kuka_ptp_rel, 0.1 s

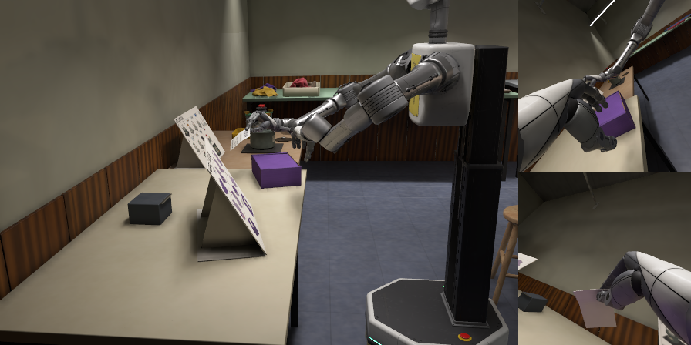R joints 48 50 -68 86 75 32 3, 785 -150 985, 61 69 -39, 40 16 90, 0, tips 17 44 134, 18 55 135, 7 48 68, -11 47 60. L joints 54 74 -87 123 18 3 50, 523 125 954, 13 -45 -88, -35 81 -47, 60, tips 12 -13 134, 25 -88 135, 6 -89 135, -12 -89 131. Torso joints 749. Base. Camera 393 1890 1385, 16 -95 -28, -99 -16 -3

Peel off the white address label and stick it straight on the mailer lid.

R: PTP_REL {A1 -1.98, A2 0.53, A3 0.64, A4 2.64, A5 2.23, A6 1.75, A7 -0.56}
L: PTP_REL {A1 2.65, A2 -1.81, A3 -1.17, A4 0.41, A5 1.41, A6 -5.24, A7 2.21}
L: GRIP(59.6)
